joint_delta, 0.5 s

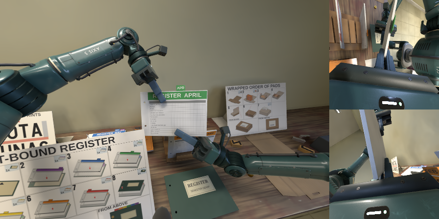R joints 77 59 -112 124 65 47 -153, 387 -54 233, 30 86 40, 90 -12 -43, 5. L joints 104 21 -81 70 -41 95 -29, 441 1 332, -42 -51 -75, -90 12 43, 5. Torso joints 346. Base. Camera 119 -2 495, 84 -2 -54, -2 -100 0

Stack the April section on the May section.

R499500500500499501500496 L500500500500500500500519 B500500500
